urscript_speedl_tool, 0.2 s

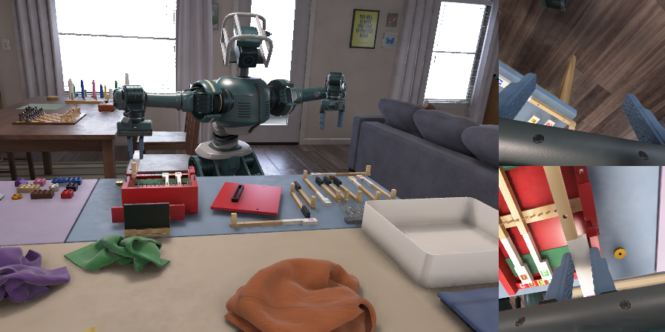R -374 373 1257, 0 100 0, -98 0 -21, 21. L 390 327 1717, 1 100 -1, 80 0 60, 110. Base. Camera 507, 1 30 95, 100 -4 0

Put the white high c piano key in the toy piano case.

speedl(in_tool([0.001, -0.004, 0.065, 0.00, 0.00, 0.00]), a=5) # right
rq_move(255) # right
speedl(in_tool([0.000, 0.000, 0.000, 0.00, 0.00, 0.00]), a=5) # left
rq_move(0) # left
set_base([0.000, 0.000, 0.00])
